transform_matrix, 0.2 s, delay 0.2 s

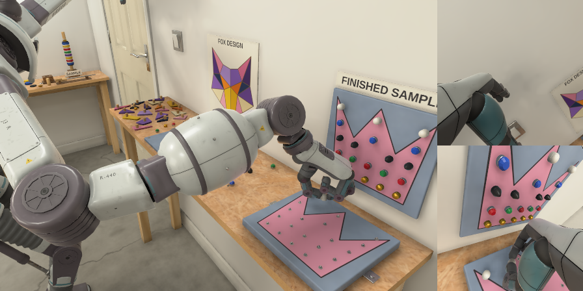R 734 -720 886, 6 8 -100, 70 -71 -1, 1, tips 24 43 133, 27 72 136, 9 56 78. L 561 94 1345, 36 3 -93, -93 1 -36, 119, tips 22 14 152, 30 -130 154, 6 -130 154. Base. Camera 249 -1147 1346, 39 80 -46, 89 -45 -3
right matrix: 0.710 0.701 0.061 0.734 0.697 -0.713 0.076 -0.720 0.097 -0.011 -0.995 0.886; gripper: 0.001; thumb: 0.024 0.043 0.133; index: 0.027 0.072 0.136; middle: 0.009 0.056 0.078
left matrix: 0.007 -0.934 0.358 0.561 -0.999 0.005 0.034 0.094 -0.033 -0.358 -0.933 1.345; gripper: 0.119; thumb: 0.022 0.014 0.152; index: 0.030 -0.130 0.154; middle: 0.006 -0.130 0.154
base: 0.000 0.000 0.000

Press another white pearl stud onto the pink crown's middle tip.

right matrix: 0.695 0.716 0.069 0.741 0.712 -0.698 0.073 -0.760 0.101 -0.002 -0.995 0.871; gripper: 0.000; thumb: 0.026 0.054 0.128; index: 0.029 0.061 0.130; middle: 0.009 0.055 0.079
left matrix: 0.007 -0.934 0.358 0.561 -0.999 0.005 0.034 0.094 -0.034 -0.358 -0.933 1.345
